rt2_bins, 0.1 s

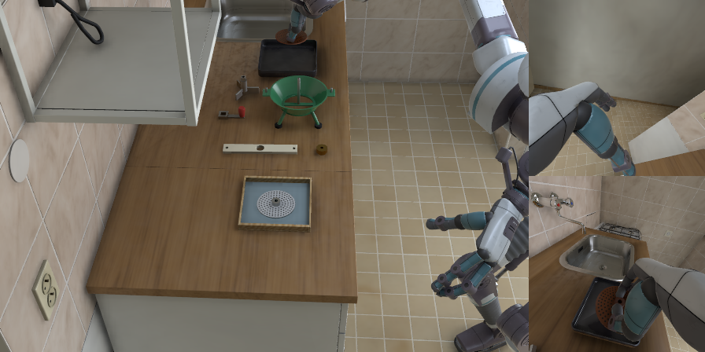R 460 -796 131, 29 -18 -94, -55 -83 -1, 7, tips 24 38 133, 27 74 136, 9 56 79. L 622 199 219, 67 -46 -58, -45 -88 17, 119, tips 21 14 152, 30 -130 154, 6 -130 154. Base. Camera 1248 831 1216, -28 -67 -68, -91 41 -3

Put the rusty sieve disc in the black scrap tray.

0 124 118 113 128 128 123 255 128 128 128 128 128 128 128 128 128 128 128 128 128 128 128 0 128 128 128 128 128 128 128 128 128 128 128 128
